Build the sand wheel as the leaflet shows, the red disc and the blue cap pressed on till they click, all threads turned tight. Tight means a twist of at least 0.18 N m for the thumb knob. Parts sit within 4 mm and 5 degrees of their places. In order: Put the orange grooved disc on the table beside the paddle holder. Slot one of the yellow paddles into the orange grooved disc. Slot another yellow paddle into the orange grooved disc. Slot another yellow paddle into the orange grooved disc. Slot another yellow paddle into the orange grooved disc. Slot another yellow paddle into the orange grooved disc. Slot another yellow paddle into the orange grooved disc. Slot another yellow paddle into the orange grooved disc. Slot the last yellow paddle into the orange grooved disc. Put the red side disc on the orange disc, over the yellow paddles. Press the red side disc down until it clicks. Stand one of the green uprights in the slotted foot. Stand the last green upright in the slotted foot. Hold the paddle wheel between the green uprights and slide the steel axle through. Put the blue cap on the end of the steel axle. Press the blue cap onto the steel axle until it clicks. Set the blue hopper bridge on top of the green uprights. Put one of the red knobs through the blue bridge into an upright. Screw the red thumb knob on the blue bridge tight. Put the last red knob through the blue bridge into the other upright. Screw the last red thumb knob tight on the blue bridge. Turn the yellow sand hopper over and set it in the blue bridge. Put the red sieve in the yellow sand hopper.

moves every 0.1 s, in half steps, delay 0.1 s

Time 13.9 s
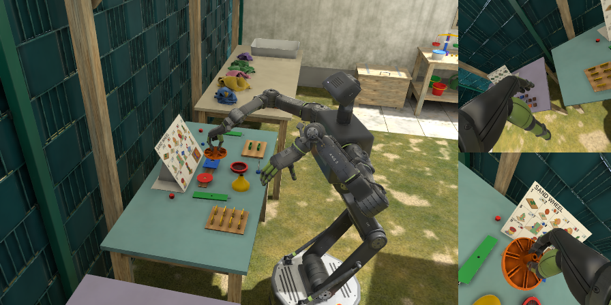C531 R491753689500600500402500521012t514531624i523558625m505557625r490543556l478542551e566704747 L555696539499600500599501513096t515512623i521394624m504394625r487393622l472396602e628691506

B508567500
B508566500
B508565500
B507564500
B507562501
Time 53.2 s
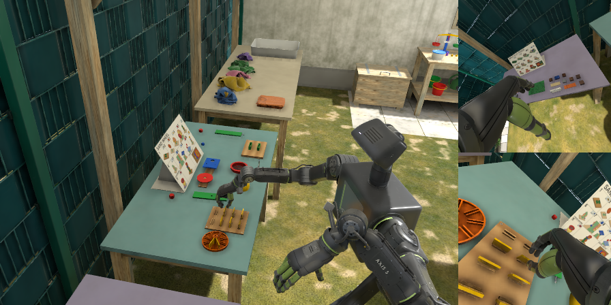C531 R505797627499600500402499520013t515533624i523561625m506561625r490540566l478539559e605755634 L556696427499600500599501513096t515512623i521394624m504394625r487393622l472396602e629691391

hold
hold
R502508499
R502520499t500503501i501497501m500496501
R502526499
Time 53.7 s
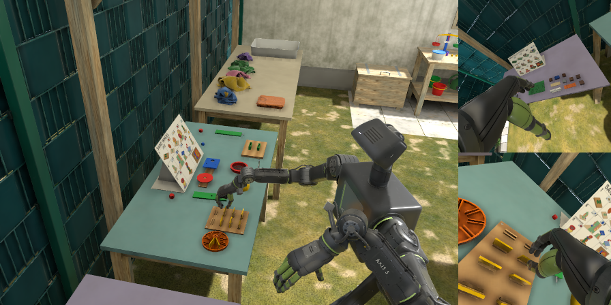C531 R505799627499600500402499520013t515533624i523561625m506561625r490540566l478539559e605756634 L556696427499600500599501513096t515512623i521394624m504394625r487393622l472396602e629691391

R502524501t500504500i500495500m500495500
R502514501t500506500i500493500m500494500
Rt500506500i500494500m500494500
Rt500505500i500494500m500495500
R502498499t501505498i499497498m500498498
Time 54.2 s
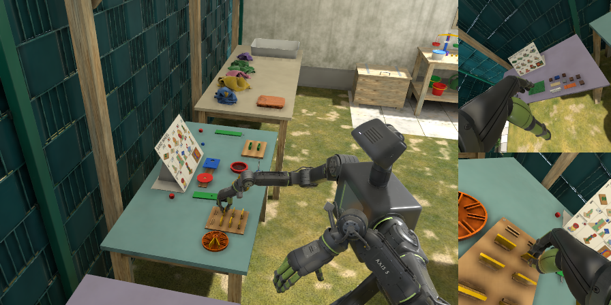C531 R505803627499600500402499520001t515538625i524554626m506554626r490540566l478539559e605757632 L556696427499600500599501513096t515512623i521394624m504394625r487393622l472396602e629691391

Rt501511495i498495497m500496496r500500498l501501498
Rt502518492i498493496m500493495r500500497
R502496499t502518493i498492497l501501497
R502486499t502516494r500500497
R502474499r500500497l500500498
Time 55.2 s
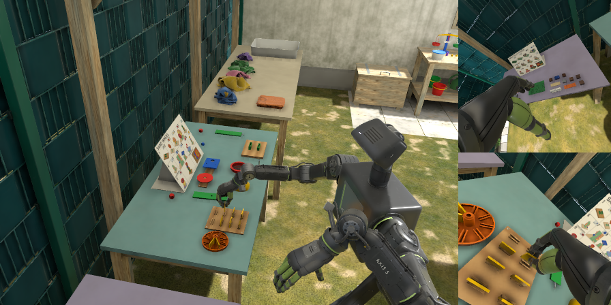C531 R505792622499600499400499506000t515539624i524553625m507554625r490540559l479540554e605754635 L556696427499600500599501513096t515512623i521394624m504394625r487393622l472396602e629691391

R501494427499442502500
R502500423499440502500r499501498l500501498
R502502423499440502500
R500502423498440501500
R503502425498440501500
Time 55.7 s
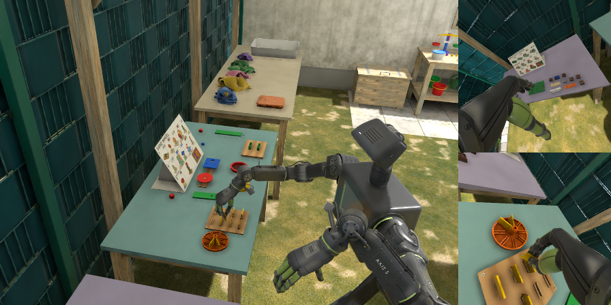C531 R505791602498600499411498454000t515539624i524553625m507554625r490542556l478542551e600752635 L556696427499600500599501513096t515512623i521394624m504394625r487393622l472396602e629691391

R502500423499440502500
R501500425499442502500
R502502429498444501500
R501504435498450501500
R502506454499462502500
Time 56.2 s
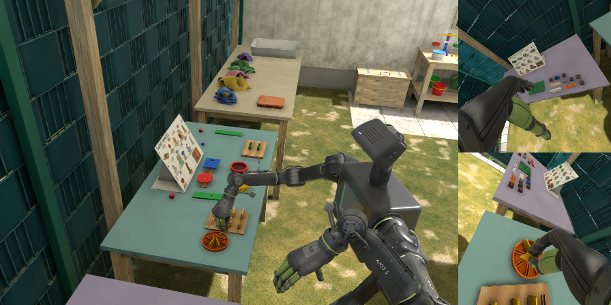C531 R505792581498600497448496414000t515539624i524553625m507554625r490542556l478542551e588753627 L556696427499600500599501513096t515512623i521394624m504394625r487393622l472396602e629691391

R503506472499476502500
R503504489
R501500498500498500500
Rt503516494r500501500
hold
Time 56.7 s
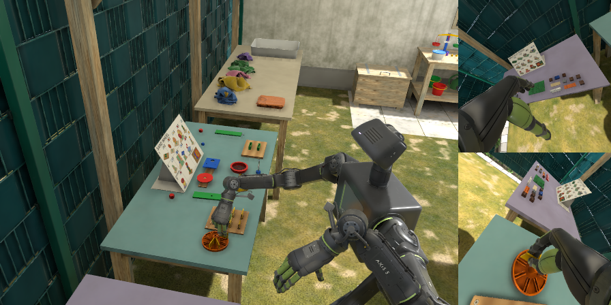C531 R505793576498600496462495408000t515539624i524553625m507554625r490542556l478542551e584753623 L556696427499600500599501513096t515512623i521394624m504394625r487393622l472396602e630691391

hold
hold
R502498501
R503498503
hold
hold
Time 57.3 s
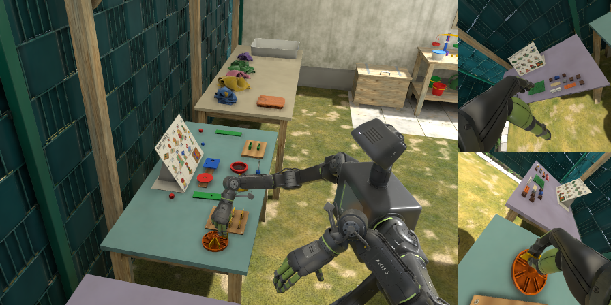C531 R505794576498600496462496408000t515539624i524553625m507554625r490543556l478542551e584753623 L556696427499600500599501513096t515512623i521394624m504394625r487393622l472396602e630691391

hold
R500502500499502498500
R498508499499506498500
R496516499499508498500
R496522501499506498500
R496524501499504498500
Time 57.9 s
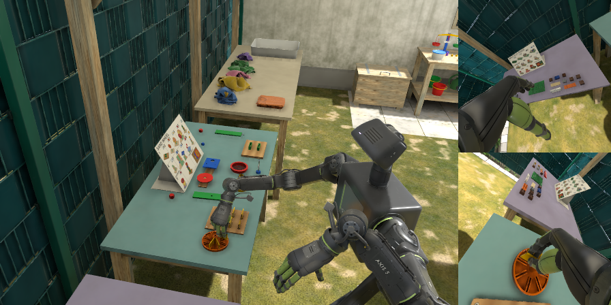C531 R504796576499600496458496409000t515539624i524553625m507554625r490543556l478542551e584754622 L556696427499600500599501513096t515512623i521394624m504394625r487393622l472396602e630691391

R498524501
R498520501500502500500
R499516502
R501514502
R502512501
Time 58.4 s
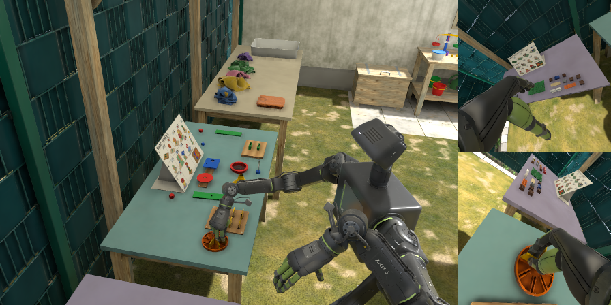C531 R503802576500600496456496410000t515539624i524553625m507554625r490543556l478542551e583756620 L556696427499600500599501513096t515512623i521394624m504394625r487393622l472396602e630691391

R502508501
R502506501
hold
hold
hold
Rt502508497i499496498m499496498
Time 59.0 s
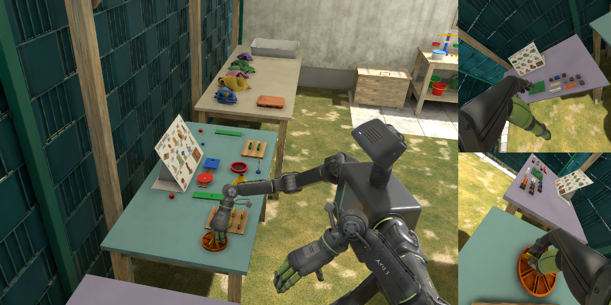C531 R503804576500600496456496410000t515539624i524553625m507553625r490543556l478542551e584756619 L556696427499600500599501513096t515512623i521394624m504394625r487393622l472396602e630691391

R502498501t500501500i500499500m500499500
Rt500498500i500502500m500502500
Rt500496500i500504500m500505500
Rt500495500i500507500m500507500r500499502l500499501
Ri500507500m500507501r500497503l501497503
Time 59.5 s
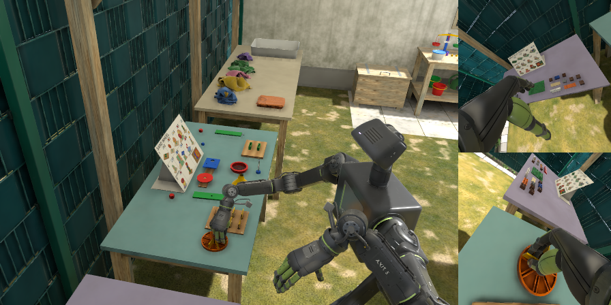C531 R503804576500600496456496410005t515536624i525556626m507556625r490543556l478542551e584756619 L556696427499600500599500513096t515512623i521394624m504394625r487393622l472396602e630691391

R500488500t500498500i499506499m499506500r500498506l501498505
R501476502i499501500m499504501r500499504
R502460506500506500500m499501500r500500503l500500502
R502452514500516500500i500498500m500498500r500500502l500500503
R501458529500530500500r500500502
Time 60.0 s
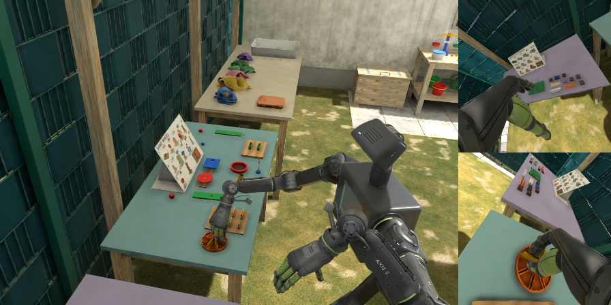C531 R503798577500600496453496412014t515533624i524562626m506563625r490540562l478539556e584755621 L556696427499600500599500513096t515512623i521394624m504394625r487393622l472396602e630691391

R501470541500542500500i500499500r500500502
R498482548502552499500r500500502l501500502
R497490552502558499500r500500502
R499494552502558499500r500500502
R499496552502558499500
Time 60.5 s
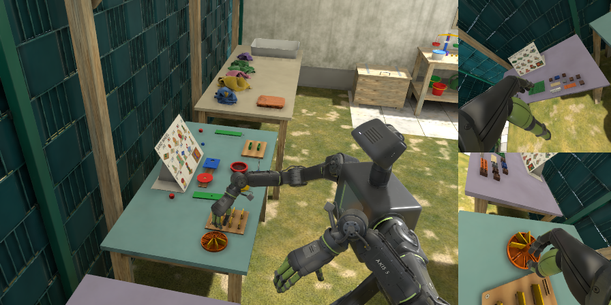C531 R503793589499600497419497441012t515533624i524561625m506561625r490540565l479539559e592754629 L556696427499600500599501513096t515512623i521394624m504394625r487393622l472396602e630691391

R497494552502560499500
R499494552501560498500
R500494554502560499500
R499496552502558499500
R499506544500550500500
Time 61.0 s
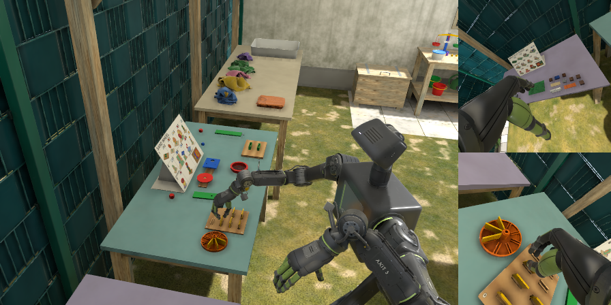C531 R502792603499600499400499492012t515533624i524561625m506561625r490540566l479539559e598755631 L556696427499600500599501513096t515512623i521394624m504394625r487393622l472396602e630691391

R499518535500542500500
R500524523502526499500
R501522510502512499500
R503514503
R502504501500502500500
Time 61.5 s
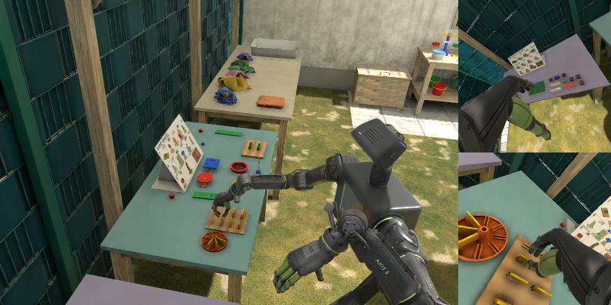C531 R502797610499600499402499520012t515533624i524561625m506561625r490540566l479539559e599758628 L556696427499600500599501513096t515512623i521394624m504394625r487393622l472396602e629691391

hold
hold
R502508499
R502520499t500504500i500495500m500496500
R502528499
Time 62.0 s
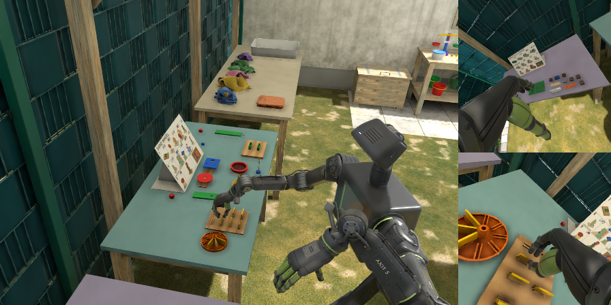C531 R502799610499600499402499520012t515533624i524560626m506561625r490540566l479539559e599759628 L556696427499600500599501513096t515512623i521394624m504394625r487393622l472396602e629691391

R502524501t500504500i500494500m500496500
R502514501t500504500i500494500m500495500
Rt500504500i500495500
Rt500501500i500498499m500495500
Rt500504498i499496498m500499499
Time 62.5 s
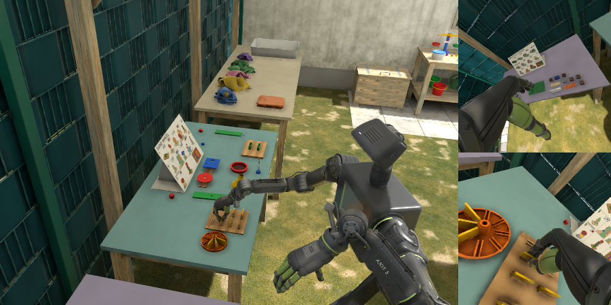C531 R502803610499600499402499520001t515537625i524553626m506554625r490540566l479539559e600760627 L556696427499600500599501513096t515512623i521394624m504394625r487393622l472396602e629691391

Rt501511496i498494498m500497498r500500498l500500498
Rt502518493i498491497m499495496r500500497
R502496499i497490496m499493496l501500497
R502490499r500500497
R502480501r500500497l501501497
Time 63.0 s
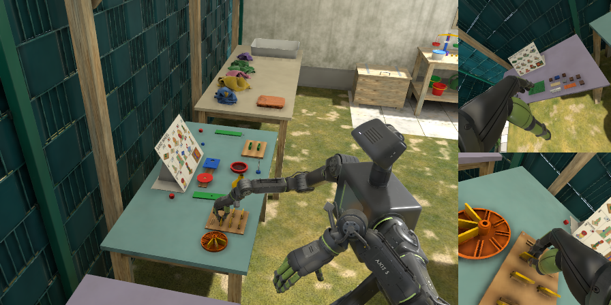C531 R502803610499600499402499520000t515539624i524553626m506553624r490540563l479539557e600760627 L556696427499600500599501513096t515512623i521394624m504394625r487393622l472396602e629691391

R502460499500502500500m500494497
R502446493500508500500r500500497l500500498
R502448483500518500500l500500498
R503460472500530500500r500501497l500500498
R504478460502542501500
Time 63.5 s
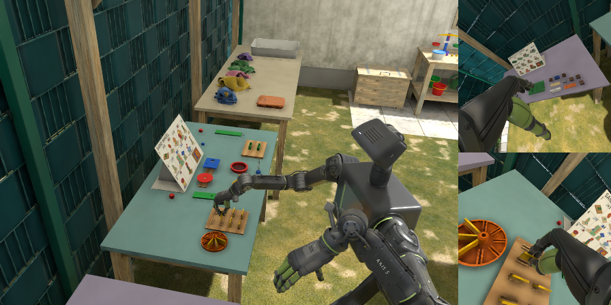C531 R502792607499600499404499530000t515539624i523552626m506554624r490540559l479540553e598759627 L556695427499600500599501513096t515512623i521394624m504394625r487393622l472396602e629691391

R504494451502552501500l500501498
R505502449501556502500
R505502449502554501500r500501499
R505502451502554501500
R505502451502554501500
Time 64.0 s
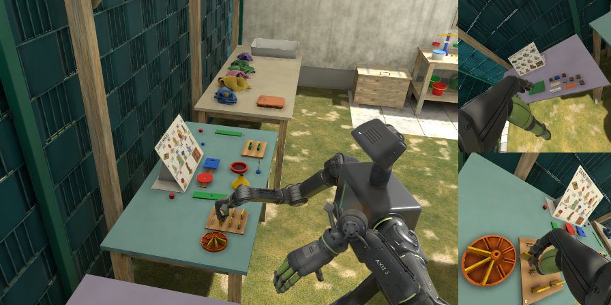C531 R503791594498600501430498571000t515539624i523552626m506554624r490541557l478541551e589766610 L556696427499600500599500513096t515512623i521394624m504394625r487393622l472396602e629691391

R507504455502550501500r499501499l500501500
R506506459501544502500
R503506472500532500500
R502506485500520500500
R503504495
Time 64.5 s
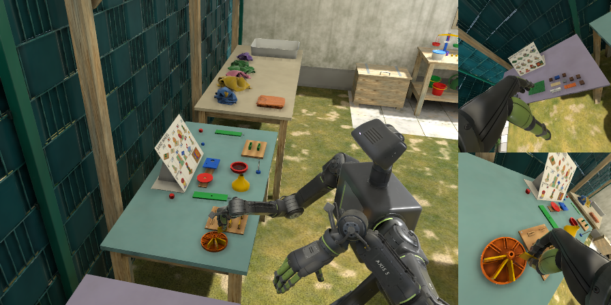C531 R503793584498600503463497593000t515539624i523552626m506554624r490542556l478542551e581768591 L556696427499600500599501513096t515512623i521394624m504394625r487393622l472396602e630691391

hold
hold
R500502500498504501500
R499508498498510501500
R501516498496512501500
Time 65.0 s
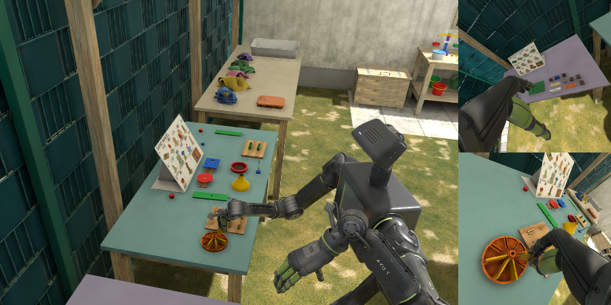C531 R503794583498600502467497594000t515539624i523552626m506554624r490542556l478542551e581768589 L556696427499600500599501513096t515512623i521394624m504394625r487393622l472396602e630691391

R501522498497514503500
R500526500497510503500
R498526501498506501500
R498520501
R498516501
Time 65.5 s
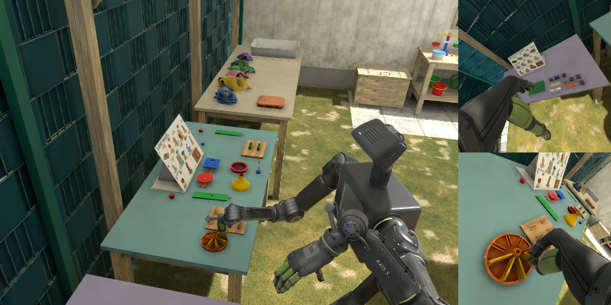C531 R503801582497600500476499597000t515539624i523552626m506554624r490542556l478542551e581769586 L556696427499600500599501513096t515512623i521394624m504394625r487393622l472396602e630691391

R501514502
R502512501
R502508501
R502506501
hold
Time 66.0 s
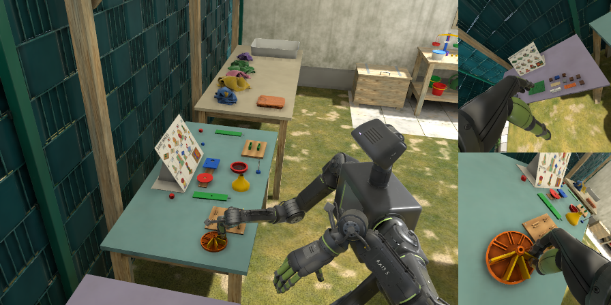C531 R502804582497600500476499597000t515539624i523552626m506554624r490542556l478542551e582769585 L556696427499600500599501513096t515512623i521394624m504394625r487393622l472396602e630691391

hold
Rt501512496i499493498m500495498
R501498502t500504499i500498499m500498499
Rt500499500i500501500m500501500
Rt500497500i500503500m500503500
Rt500495500i500505500m500505500
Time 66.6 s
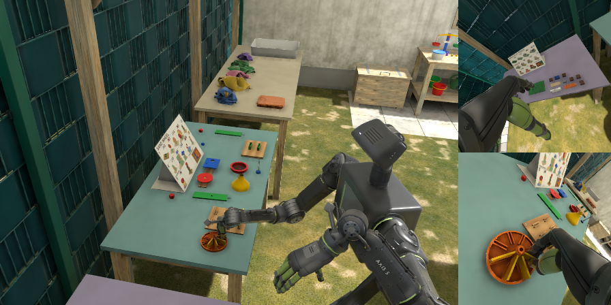C531 R502804582497600500476499597001t515538624i524553626m507554625r490542556l478542551e582769585 L556696427499600500599501513096t515512623i521394624m504394625r487393622l472396602e630691391

R501498502i499504500
R501488502t500498500i499506500r500499502l500499502
R503476503500498500500i500504500m500502500r500499504l501498503
R506460513500492500500r501497505l501498506e497494521
R509452525500484500500r500499506l500500504e502494539
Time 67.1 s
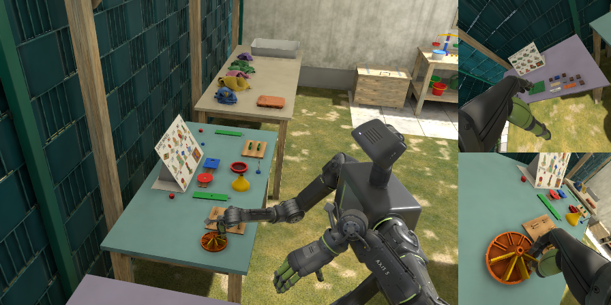C531 R502802582497600500475499597011t515534624i523560626m507559625r490541558l478541553e581769585 L556696427499600500599501513096t515512623i521394624m504394625r487393622l472396602e630691391

R514458546500470500500l500500503
R521472563499456498500t500499500r500501503l500500502
R525484576499448498500r500500502
R526492582499442498500r500500502
R527494584499440498500l501500501
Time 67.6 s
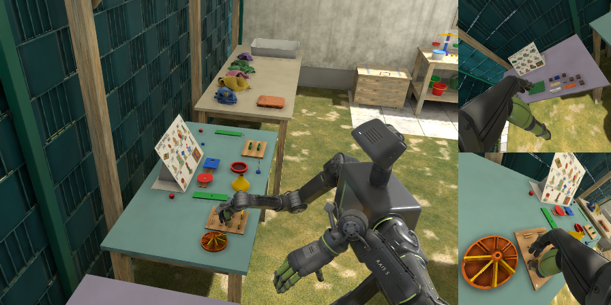C531 R507793595498600500446499584013t515533624i524561626m507560625r490540565l478540558e589769604 L556696427499600500599501513096t515512623i521394624m504394625r487393622l472396602e630691391

R526492582500440500500
R528492582500440500500
R528496580499442498500l500499501
R523506570499448498500e556444576
R519516557500458500500
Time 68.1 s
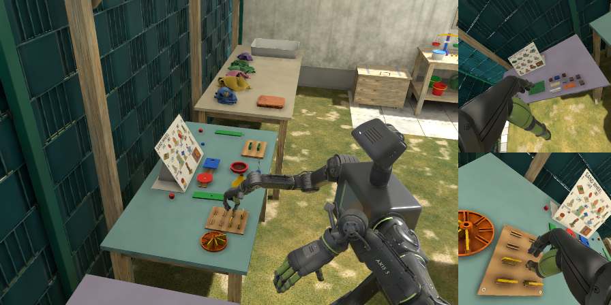C531 R514792617499600500409499542013t515533624i524561626m507560625r490540566l479540559e609760631 L556696427499600500599501513096t515512623i521394624m504394625r487393622l472396602e630691391

R512520536500474500500
R507522517500486500500
R504514507
R502504501
hold
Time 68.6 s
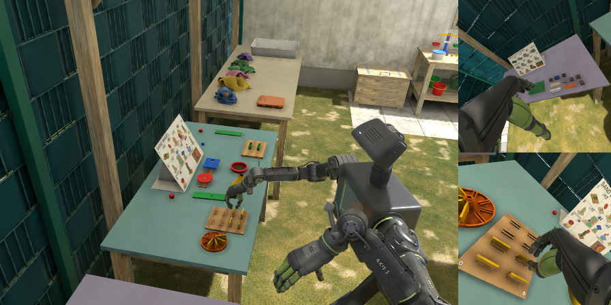C531 R516797626499600500402499520013t515533624i524561626m507560625r490540566l479539560e615753639 L556696427499600500599500513096t515512623i521394624m504394625r487393622l472396602e629691391

hold
hold
hold
R501498498
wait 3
R502510501
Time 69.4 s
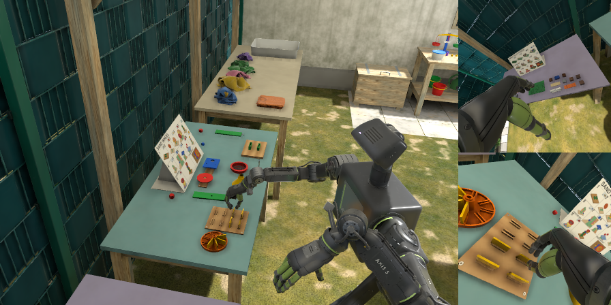C531 R516797626499600500402499520013t515533624i524561626m507560625r490540566l479539560e615753638 L556696427499600500599501513096t515512623i521394624m504394625r487393622l472396602e629691391

R504520501t500504500i500494499m500496500
R504526499
R502524499i500494500m500496501
R502514499t500504500i500496500m500496500
Rt500504500i500496500m500495500
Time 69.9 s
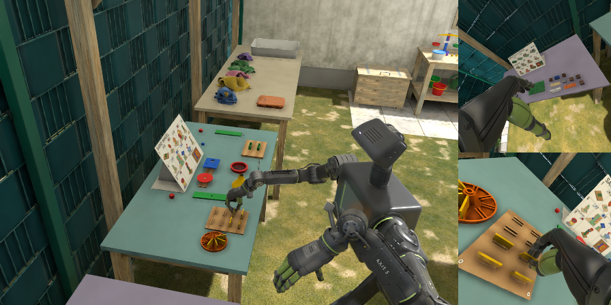C531 R517803626499600500402500520005t515536624i524555625m507557625r490540566l479539560e616755637 L556696427499600500599501513096t515512623i521394624m504394625r487393622l472396602e629691391

Rt500504500m500495500
Rt501505498i499497499m499498499l500500499
Rt502511496i498495498m499496497r500500497l501500497
Rt502517493i498492496m499494495
R501496502t502516494r500500497l501501497
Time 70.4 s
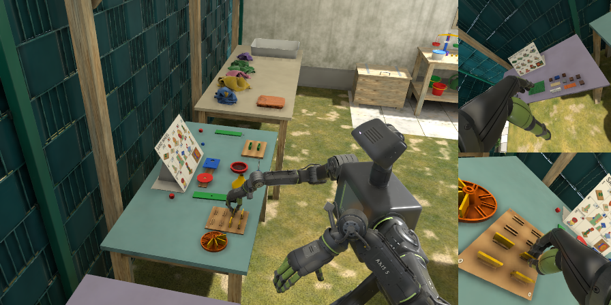C531 R517803626499600500402499520000t515538624i524553626m506554625r490540565l479539559e616756637 L556696427499600500599501513096t515512623i521394624m504394625r487393622l472396602e629691391

R501488502t502516494i498491497m500492497r500500497l501501497
R502476499
R497456490498502501500r500500497l500500498
R492442479498506501500r500500497l500500498
R479448452501510502500
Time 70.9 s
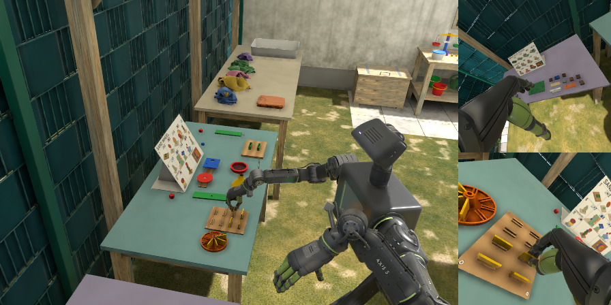C531 R516799625499600499402500521000t515539624i524553626m507553625r490540561l479540554e615754638 L556696427499600500599501513096t515512623i521394624m504394625r487393622l472396602e629691391

R465468424502516501500r500501497l500501498
R455488402501520502500
R451498393501522504500
R453504395501522504500
R458506404501522502500r500501499l500501499
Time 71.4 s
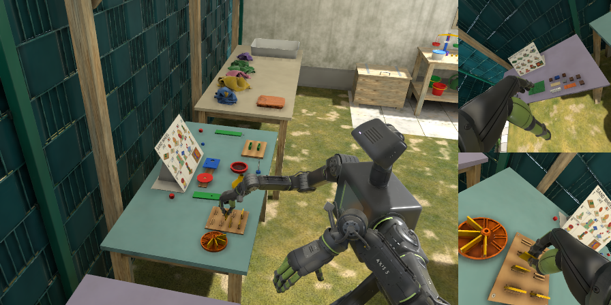C531 R506792604498600500406498535000t515539624i524553626m507553625r490541557l479541552e600762625 L556696427499600500599501513096t515512623i521394624m504394625r487393622l472396602e629691391

R469506430501516502500
R482506457501508502500
R493504481501504502500m498492495r499502499
hold
R502500501
